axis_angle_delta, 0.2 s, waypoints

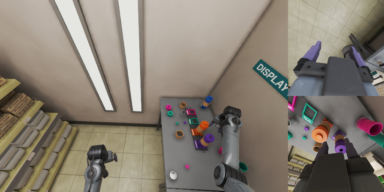R 445 -625 1041, 0 1 -100, -84 -54 0, 56. L 432 167 1009, 0 0 -100, 0 -100 0, 94. Base. Head -15 48. Camera 236 -20 1798, 64 -17 -75, -25 -97 0

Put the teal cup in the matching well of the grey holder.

right position: -5.3 -1.1 -0.5; rotation: 0.00 -0.01 -1.00 6.5; gripper: 6.8
left position: 0.0 0.0 0.0
base: 0.0 0.0 0.0
